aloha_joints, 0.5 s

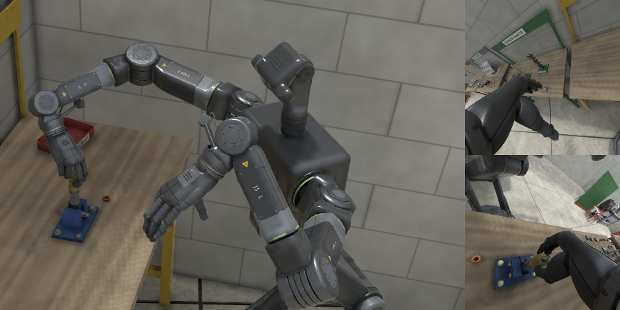R joints 109 52 -117 70 -39 85 80, 481 -320 164, 0 1 -100, -33 94 1, 22, tips 15 27 124, 24 64 125, 6 64 125, -10 43 56, -22 42 50. L joints 111 49 -52 105 83 -115 51, 418 244 458, 0 0 -100, -100 0 0, 96, tips 15 12 123, 21 -106 124, 4 -106 125, -13 -107 122, -28 -104 102. Torso joints 277. Base. Camera 852 1203 1381, -40 -71 -58, -90 43 10
[1.939, 0.851, -0.911, 1.829, 1.456, -2.014, 0.885, 1.00, 0.015, 0.012, 0.123, 0.021, -0.106, 0.124, 0.004, -0.106, 0.125, -0.013, -0.107, 0.122, -0.028, -0.104, 0.102, 1.900, 0.911, -2.035, 1.225, -0.675, 1.486, 1.403, 0.23, 0.015, 0.027, 0.124, 0.024, 0.064, 0.125, 0.006, 0.064, 0.125, -0.010, 0.043, 0.056, -0.022, 0.042, 0.050, 0.277, 0.000, 0.000, 0.000]

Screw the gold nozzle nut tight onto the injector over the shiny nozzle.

[1.939, 0.851, -0.911, 1.829, 1.456, -2.014, 0.884, 1.00, 0.015, 0.012, 0.123, 0.021, -0.106, 0.124, 0.004, -0.106, 0.125, -0.013, -0.107, 0.122, -0.028, -0.104, 0.102, 1.845, 0.753, -2.002, 1.063, -0.757, 1.773, 0.988, 0.23, 0.014, 0.027, 0.124, 0.024, 0.066, 0.125, 0.006, 0.065, 0.125, -0.010, 0.043, 0.055, -0.021, 0.041, 0.051, 0.277, 0.000, 0.000, 0.000]
